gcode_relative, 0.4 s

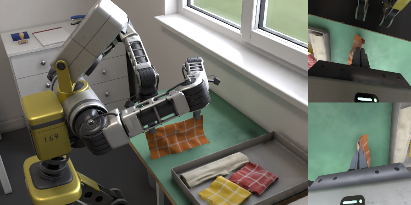R 482 -55 108, 0 -10 -100, 0 -100 10, 2. L 289 -55 110, 0 -10 -99, 0 99 -10, 2. Base. Camera -151 -1078 875, 35 79 -50, 90 -43 -5

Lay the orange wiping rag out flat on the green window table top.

T1 G91 G1 X0.2 Y29.9 Z-19.9 A-4.9 B0.1 C-0.1 S0.0
T2 G91 G1 X0.5 Y29.7 Z-19.6 A-5.0 B-0.4 C0.0 S0.0
